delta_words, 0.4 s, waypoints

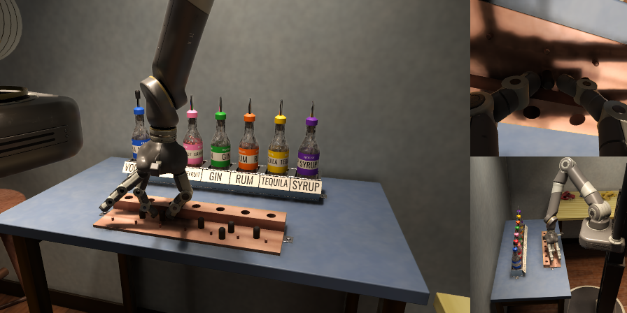R -171 369 707, -7 100 0, -100 -7 1, 18, tips 0 -22 176, 30 124 157, 0 19 178, -30 125 157. Camera 406, 0 31 95, 100 -1 0

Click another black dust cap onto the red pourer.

R close 7t500501500i500500500m500497500r500500500
